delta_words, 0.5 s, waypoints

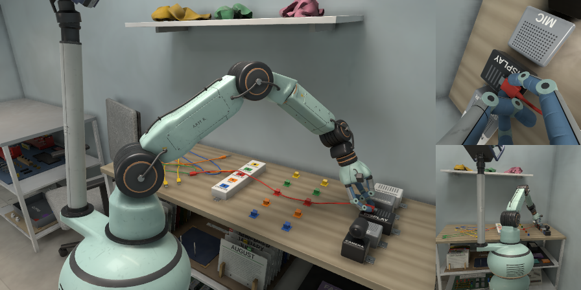R 459 558 834, 40 84 -37, -67 54 51, 24, tips 0 28 102, 16 -1 144, -15 -1 144. Base. Camera 622, -1 37 93, 100 3 0

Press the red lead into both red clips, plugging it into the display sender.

R left 2 down 3 away 2 close 15t500500500i478498489m522497489 B500500500
